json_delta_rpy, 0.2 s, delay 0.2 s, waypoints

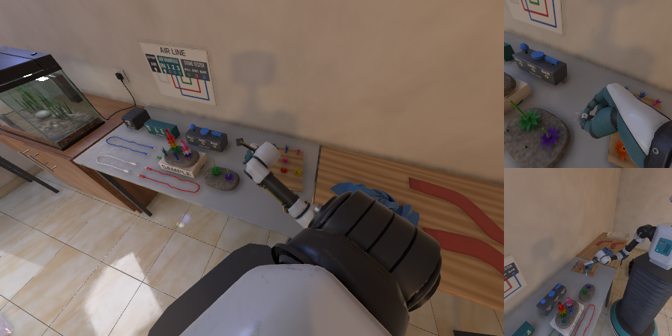R 471 -364 120, 36 29 -88, 63 -77 0, 2, tips 15 34 123, 16 57 125, 6 44 68, -10 42 60, -22 41 55. Base. Head -40 51. Camera 53 -53 705, 48 -40 -78, -64 -77 0

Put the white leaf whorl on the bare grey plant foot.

{"arm": {"position": {"x": 19.4, "y": 38.1, "z": 18.1}, "rotation": {"roll": 0.0, "pitch": 0.0, "yaw": 7.8}, "grip": 0.00, "thumb": {"thumb_x": 0.0, "thumb_y": 2.6, "thumb_z": -0.7}, "index": {"index_x": -0.2, "index_y": -2.4, "index_z": -0.9}, "middle": {"middle_x": -0.1, "middle_y": -0.1, "middle_z": -0.2}, "ring": {"ring_x": -0.1, "ring_y": -0.2, "ring_z": 0.5}, "little": {"little_x": 0.2, "little_y": 0.0, "little_z": 0.0}}, "base": {"forward": 0.0, "left": -0.5, "turn_left": 0.0}}
